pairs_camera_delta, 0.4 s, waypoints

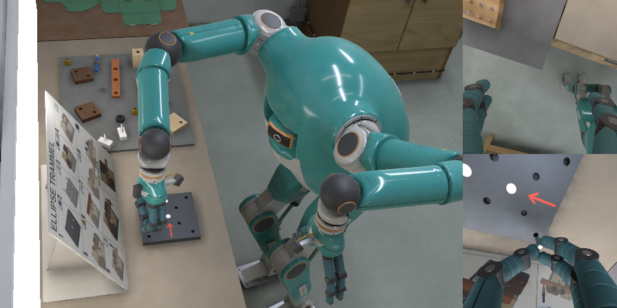R -200 173 1568, -13 83 54, 60 50 -62, 0, tips 0 -9 145, 12 9 147, -12 3 145. L 170 229 1318, -9 68 73, -46 -68 57, 126, tips 0 75 145, 12 -74 147, -12 -74 147. Base. Camera 1339, 9 -68 -73

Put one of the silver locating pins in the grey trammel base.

R: position x=-1 y=+3 z=+2 rotation rx=-0.2 ry=-0.1 rz=+0.1 thumb thumb_x=+0 thumb_y=+3 thumb_z=-1 index index_x=+0 index_y=-6 index_z=-2 middle middle_x=+0 middle_y=+0 middle_z=+0 | L: position x=+0 y=+0 z=+0 | base forward=+0 left=+0 turn_left=+0.0
